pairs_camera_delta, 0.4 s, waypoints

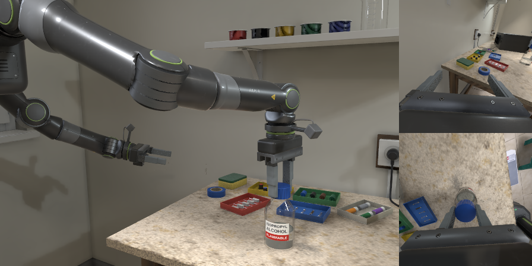R 186 129 828, 3 99 17, -74 14 -66, 46. L -124 89 1314, 99 17 -5, -7 16 -98, 110. Camera 1122, -2 -99 -16

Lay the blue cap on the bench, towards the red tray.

R: position x=-3 y=-34 z=-6 rotation rx=-0.2 ry=-6.5 rz=-0.2 grip=-10 | L: position x=+1 y=+1 z=+0
